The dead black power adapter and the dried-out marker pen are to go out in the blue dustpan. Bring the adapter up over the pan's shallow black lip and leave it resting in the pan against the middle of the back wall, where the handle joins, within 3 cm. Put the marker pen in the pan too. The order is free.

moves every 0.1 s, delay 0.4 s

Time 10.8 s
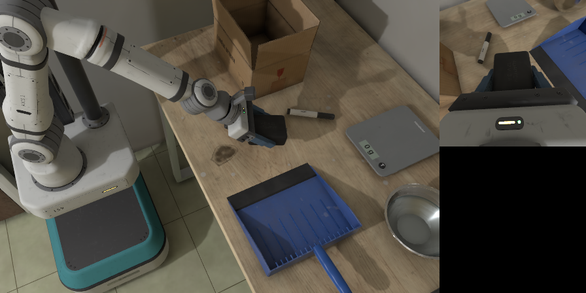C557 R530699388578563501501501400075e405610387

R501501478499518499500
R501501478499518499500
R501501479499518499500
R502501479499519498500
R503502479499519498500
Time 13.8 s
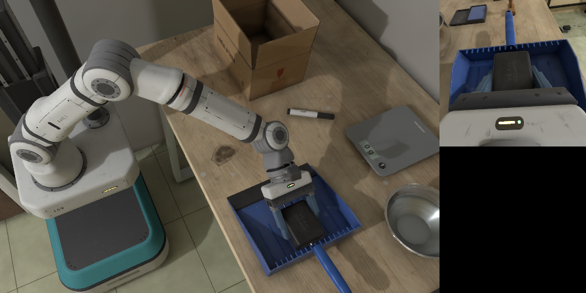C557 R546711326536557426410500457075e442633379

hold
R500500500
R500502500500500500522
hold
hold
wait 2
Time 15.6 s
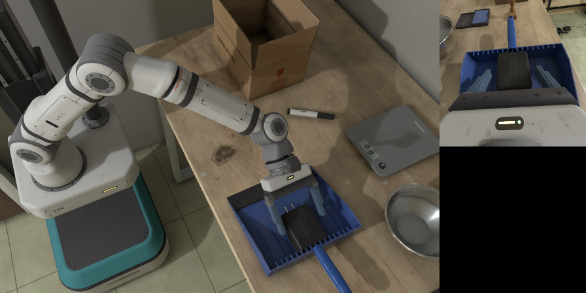C557 R545705331537557427410500455097e440631380

R509497536500480501500
R509500534500481501496
R510502533501481501500
R510503532501481501496
R509503531500481501500
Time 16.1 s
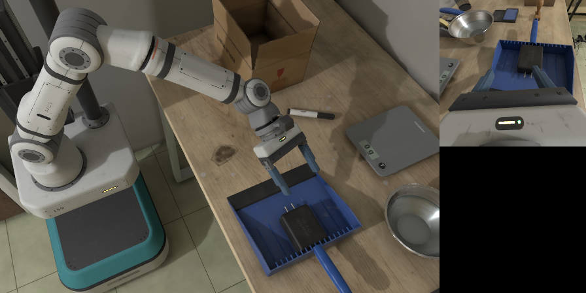C557 R545695352556557439426500432085e428622387

R509502532500481501495
R509502532501480501500
R509503532501480500496
R509503532500481500500
R509503533500481499496
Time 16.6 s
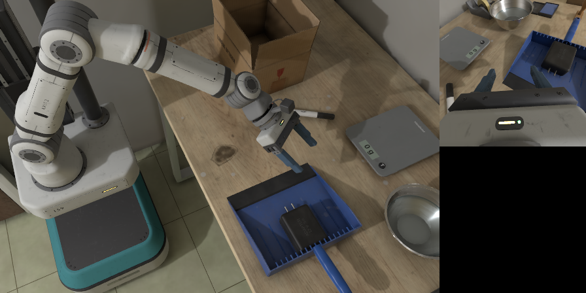C557 R550696370572558462454499411073e424619388

R509502534500481498500
R509503535500481498497
R509504539500481498500
R510505541501481497500
R511509543501482497500
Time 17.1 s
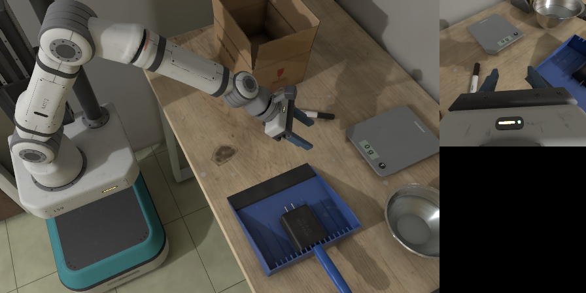C557 R555697387581558489487499401064e424619389

R511513543500485497500
R508514534500490498500
R505513521501495499500
R502508509
R501503503500499500500
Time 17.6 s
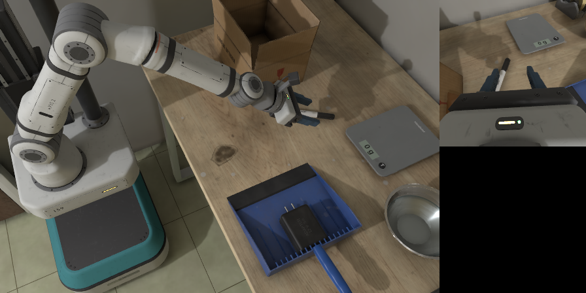C557 R560701408582554517520500402061e429622391

hold
hold
R500507500
R501514501500500501500
R501517501
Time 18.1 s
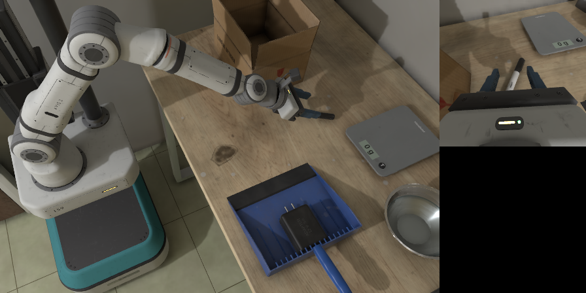C557 R561705416581553523527500404061e433625393

R501514501500500501492
R500511500
R501510500
hold
hold
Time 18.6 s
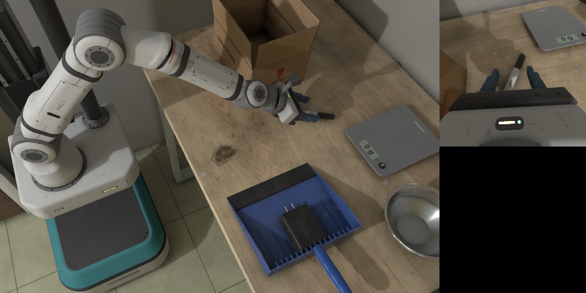C557 R562710417581554523527500404061e436627394

R500500501
R500500501500500500460
R500500500500500500460
R500499499500500500460
R500500500500500500465
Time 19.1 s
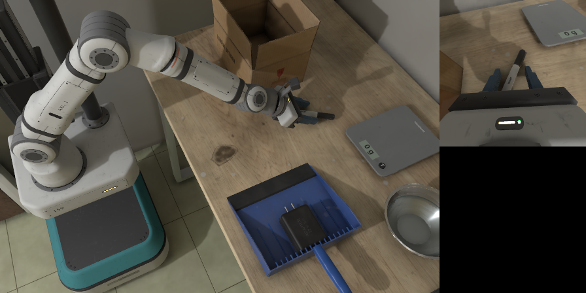C557 R562714417581555523527500404053e437629394

hold
hold
hold
hold
hold
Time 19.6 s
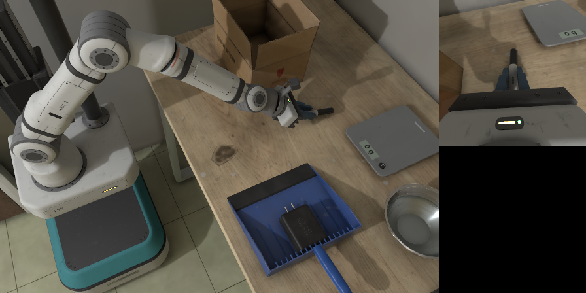C557 R562714417581555523527500404016e437629394

hold
R500491499
R499480497500500499500
R496470489
R494469479500501499500
R492477466500504500500
R490487459499509502500
R491495462499514504500
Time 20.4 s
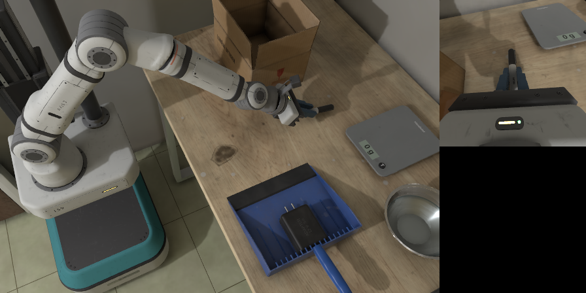C557 R562710416581554523527500404016e436627393

R493498469500517503500
R494502474500519503500
R495502477500519502500
R495501479499519502500
R495501479499519501500
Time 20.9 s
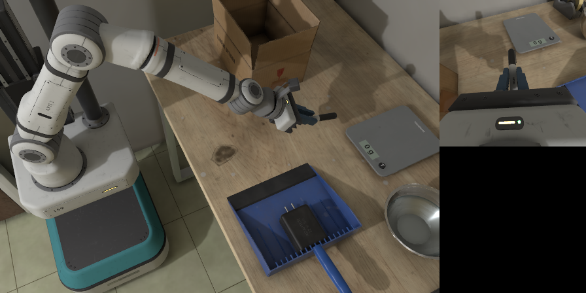C557 R558700400582556513516500401016e428621389

R495501479500519501500
R496501480500519500500
R497502481500520500500
R497501481499519499500
R497501480499519499500
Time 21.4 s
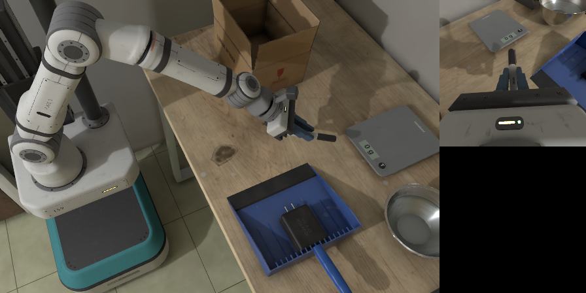C557 R555701387579559485482499402016e427620390

R497501480499519499500
R498502480499519499500
R498503480499519499500
R498502479499519498500
R499502479499519498500
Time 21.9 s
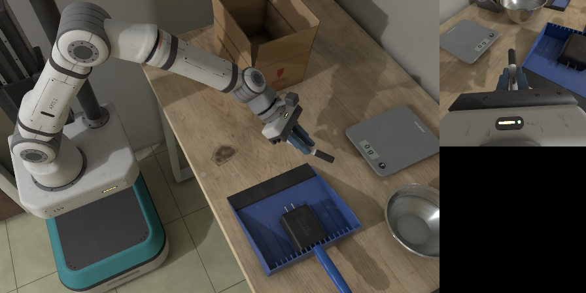C557 R554702377570558458449499414016e430623392

R500503476499520498500
R502505473499519498500
R506508467499515499500
R510509463499510500500
R511508468
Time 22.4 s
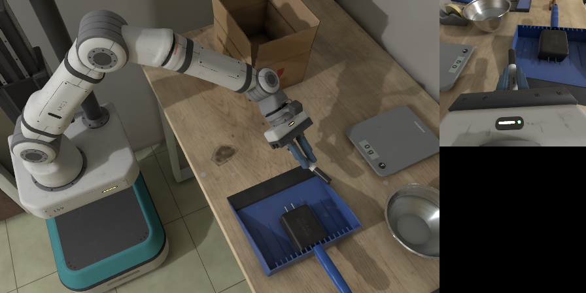C557 R553703366552556436423500437016e438629393

R509506478
R505502489
hold
hold
hold
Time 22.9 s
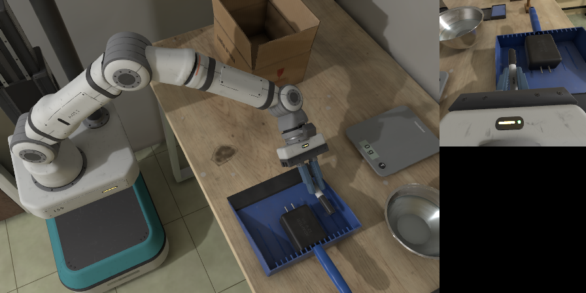C557 R557707349536555425410500456016e448639389

hold
hold
R500501501
hold
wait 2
R502504495
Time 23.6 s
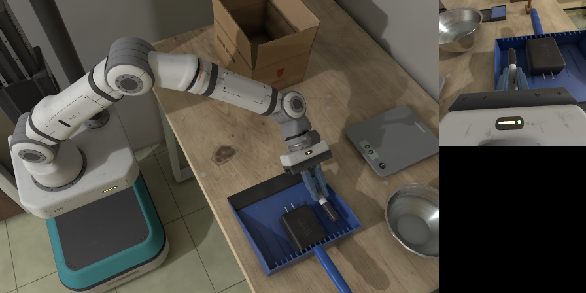C557 R558708347537555425410500456016e449640388

R504508491
R505510489
R504508492
R503507495
R502507496
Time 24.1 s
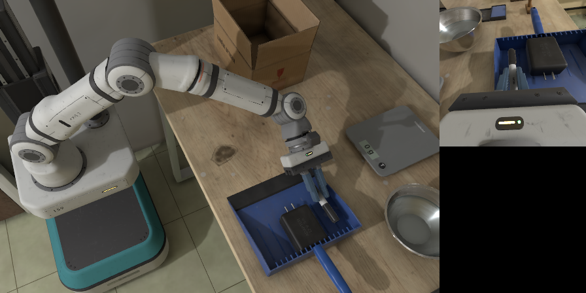C557 R558709346537555425410500456016e450640388

hold
hold
hold
R500500500500500500514
hold
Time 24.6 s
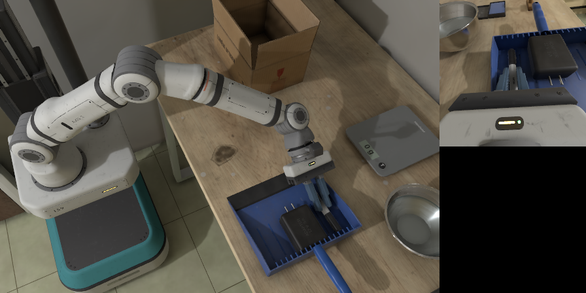C557 R560713342537555425410500456016e452643386

hold
hold
R499496501
R498490504
R495481510
R492473516
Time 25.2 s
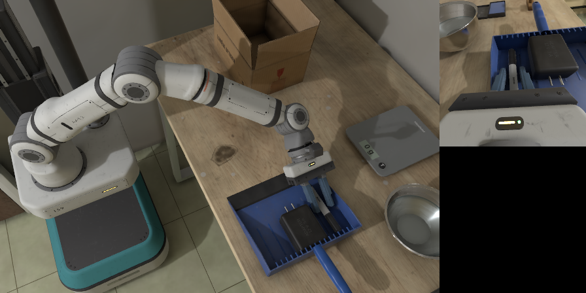C557 R560713342537555425410500456030e452644386

R490466521500500500515
R489463524
R488464524500501500530
R488467524
R490473520500500500500
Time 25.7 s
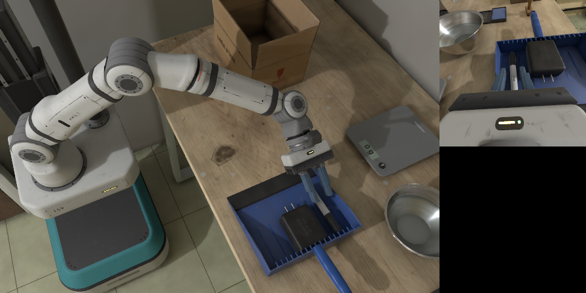C557 R558704347537555425410500456030e449640388

R494481514
R497489508
hold
R499499501
hold
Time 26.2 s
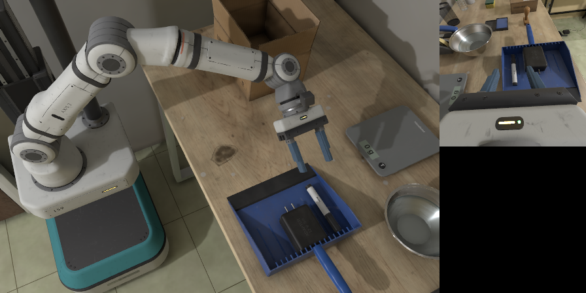C557 R552687359537554425410500456060e441631393

hold
hold
hold
hold
hold
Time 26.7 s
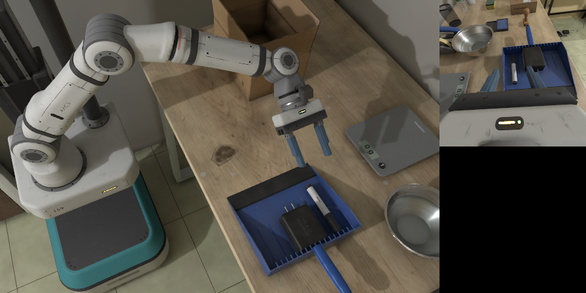C557 R551686360537555425410500456060e439630394

hold
hold
hold
hold
hold
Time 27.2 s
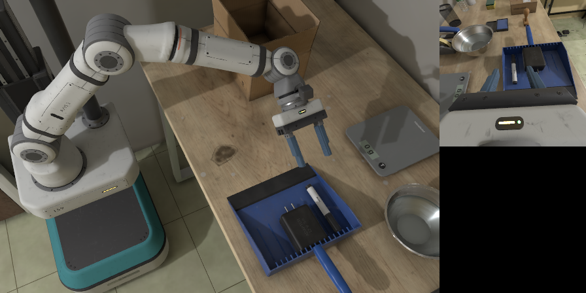C557 R551686360537555425410500456060e439630394

done
